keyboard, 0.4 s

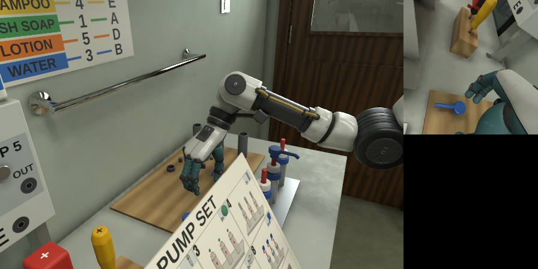R 0 394 560, 1 100 -2, -77 0 -63, 53, tips 15 13 124, 24 81 126, 6 81 125, -10 40 66, -21 39 60. Base. Camera 515, -1 43 90, 100 3 0

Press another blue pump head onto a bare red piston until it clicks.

> a36 f51 s12 e4
